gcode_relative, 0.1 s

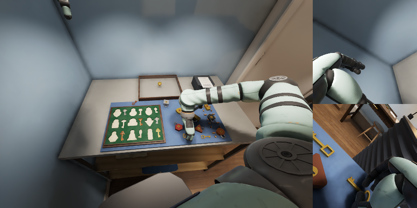R 287 -294 14, 0 0 -100, -95 31 0, 4, tips 14 26 91, 15 50 92, 5 37 62. L 480 27 515, 13 15 -98, -98 -10 -15, 81, tips 13 10 103, 18 -89 104, 3 -90 105. Base. Head -22 45. Camera 109 -33 564, 60 -27 -75, -38 -93 3

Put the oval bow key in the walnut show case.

T1 G91 G1 X0.3 Y0.3 Z-1.4 A0.0 B0.0 C0.0 S0.0
T1 M100 (index) 0.5 -1.5 0.1
